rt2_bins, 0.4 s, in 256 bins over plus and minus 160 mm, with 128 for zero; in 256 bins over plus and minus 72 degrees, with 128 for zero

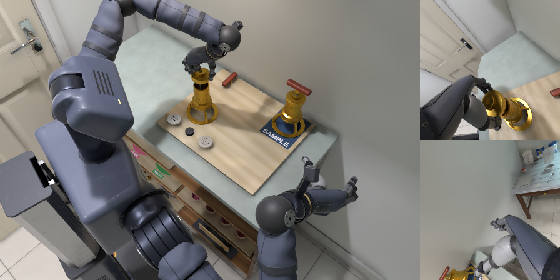R 456 -331 352, 75 56 -36, 51 -83 -22, 96, tips 15 -12 123, 21 106 124, 4 106 125, -13 107 122, -28 104 102. L 490 229 217, 0 0 -100, 40 -91 0, 61, tips 15 -9 124, 24 -85 126, 6 -85 125, -10 -43 56, -22 -42 51. Base. Camera -1 -492 1030, 35 47 -81, 80 -59 0

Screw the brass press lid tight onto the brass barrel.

0 128 128 128 128 128 128 0 128 128 128 128 128 128 128 128 128 128 128 128 128 128 128 128 128 109 128 128 128 133 128 128 128 128 128 128 128 128 128 128 128 128 128 128 128 128 128 128
